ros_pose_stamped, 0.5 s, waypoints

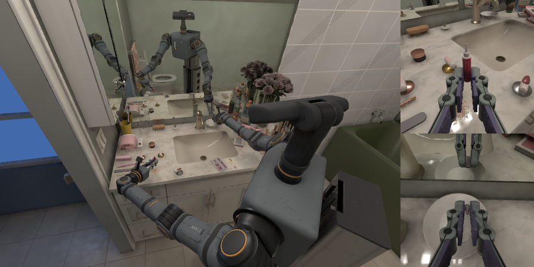R 626 -703 61, 58 -58 -58, -70 -71 0, 7. L 667 -72 100, 17 -95 -26, -98 -17 0, 9. Camera 94 393 865, 40 -67 -62, -84 -54 4
right_pose: {position: {x: 0.6260, y: -0.7033, z: 0.0613}, orientation: {x: 0.821, y: -0.338, z: 0.426, w: 0.176}}
right_gripper: {position: 0.0073}
left_pose: {position: {x: 0.6668, y: -0.0725, z: 0.0997}, orientation: {x: 0.609, y: -0.510, z: 0.464, w: 0.391}}
left_gripper: {position: 0.0086}

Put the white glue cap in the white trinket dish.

right_pose: {position: {x: 0.6283, y: -0.7007, z: 0.0282}, orientation: {x: 0.820, y: -0.342, z: 0.425, w: 0.176}}
right_gripper: {position: 0.0048}
left_pose: {position: {x: 0.6668, y: -0.0724, z: 0.0994}, orientation: {x: 0.609, y: -0.510, z: 0.465, w: 0.391}}
left_gripper: {position: 0.0002}
